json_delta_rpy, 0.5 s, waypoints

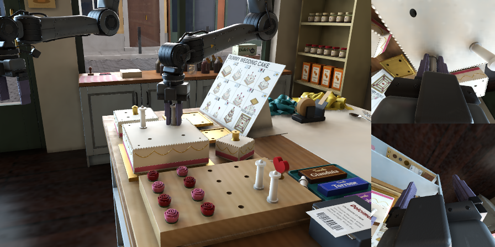R 508 -332 946, 0 0 -100, 0 -100 0, 94. L 271 106 871, 0 0 -100, 28 -96 0, 23. Base. Camera 1091 589 1182, -84 -45 -32, -47 88 0

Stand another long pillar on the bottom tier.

{"left": {"position": {"x": 0.0, "y": 0.0, "z": -0.2}, "rotation": {"roll": 0.0, "pitch": 0.0, "yaw": 0.5}, "grip": 0.39}, "base": {"forward": 0.0, "left": -0.1, "turn_left": 0.0}}
